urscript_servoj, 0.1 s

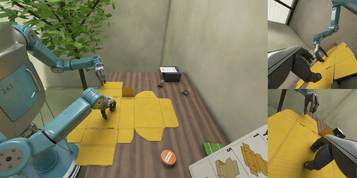R joints 58 12 -56 82 55 -67 -17, 524 31 18, 0 0 -100, 36 93 0, 47, tips 15 17 125, 21 79 125, 4 77 125. L joints 9 32 11 94 112 -74 -80, 452 254 62, 30 -66 -70, -28 64 -72, 52, tips 15 -13 124, 21 -80 125, 4 -80 125. Torso joints 245. Base. Camera 662 -465 562, 0 80 -60, 100 1 1
servoj([1.0154, 0.2050, -0.9755, 1.4391, 0.9659, -1.1672, -0.2978]) # right
rq_move(131) # right
set_thumb([0.015, 0.017, 0.125]) # right
set_index([0.021, 0.079, 0.125]) # right
set_middle([0.004, 0.077, 0.125]) # right
servoj([0.1514, 0.5541, 0.1946, 1.6477, 1.9566, -1.2976, -1.3928]) # left
rq_move(118) # left
set_thumb([0.015, -0.013, 0.124]) # left
set_index([0.021, -0.080, 0.125]) # left
set_middle([0.004, -0.080, 0.125]) # left
set_torso([0.245])
set_base([0.000, 0.000, 0.0000])

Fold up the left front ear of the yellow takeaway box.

servoj([0.9986, 0.2096, -0.9779, 1.4296, 0.9618, -1.1451, -0.3107]) # right
rq_move(137) # right
set_thumb([0.014, 0.019, 0.125]) # right
set_index([0.021, 0.078, 0.125]) # right
set_middle([0.004, 0.078, 0.125]) # right
servoj([0.0489, 0.5501, 0.2376, 1.6243, 2.0014, -1.3895, -1.5077]) # left
rq_move(116) # left
